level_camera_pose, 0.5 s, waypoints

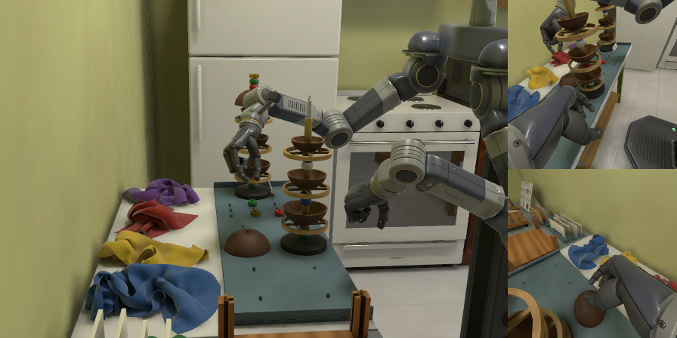R -3 404 1308, 32 83 -46, -83 1 -56, 6, tips 15 32 124, 15 62 125, 7 44 74, -10 40 66, -21 39 60. L 270 461 1166, 26 91 33, 79 0 -62, 19, tips 15 -23 125, 16 -71 125, 6 -43 74, -10 -40 66, -22 -39 60. Base. Camera 601, 0 28 96, 100 -1 0
R499601577532583454417501444006t500500500i500500500m500500500r500500500l500500500 L567615541526591533579500438019t500500500i500500500m500500500r500500500l500500500 B500500500

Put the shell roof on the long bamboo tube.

R491625570531584457419500441006t500499500
